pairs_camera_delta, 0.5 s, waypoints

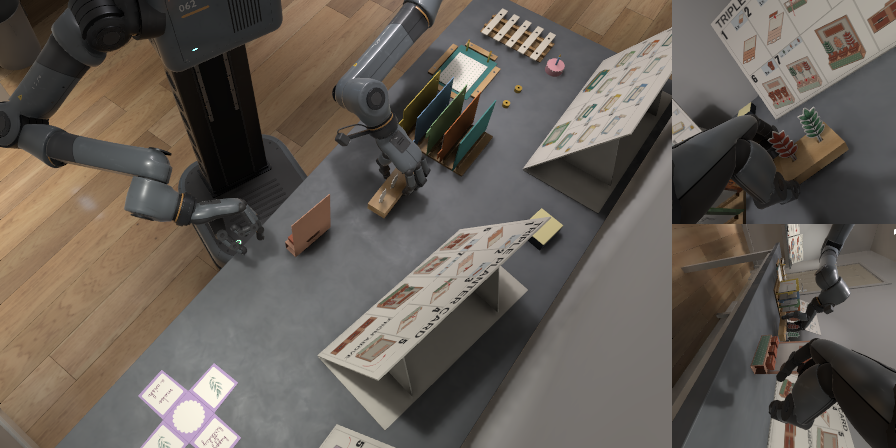R -175 36 1242, 54 76 36, 80 -60 9, 15, tips 17 24 124, 25 68 125, 6 44 75, -13 41 66. L 137 -96 1348, 1 47 88, -81 -52 29, 39, tips 16 -19 123, 26 -75 125, 6 -75 124, -15 -75 121. Camera 1195, 0 -47 -88

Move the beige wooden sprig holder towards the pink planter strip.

R: position x=+0 y=+0 z=+0 rotation rx=+0.0 ry=+0.2 rz=+0.5 grip=-1 thumb thumb_x=+0 thumb_y=+0 thumb_z=+0 index index_x=+0 index_y=-1 index_z=+0 middle middle_x=+0 middle_y=+0 middle_z=+0 ring ring_x=+0 ring_y=+0 ring_z=+0 | L: position x=-14 y=+1 z=+15 rotation rx=-0.2 ry=-5.5 rz=-10.3 grip=-14 thumb thumb_x=+2 thumb_y=-15 thumb_z=-3 index index_x=-1 index_y=+9 index_z=-1 middle middle_x=+0 middle_y=+6 middle_z=-1 ring ring_x=+0 ring_y=+2 ring_z=-1
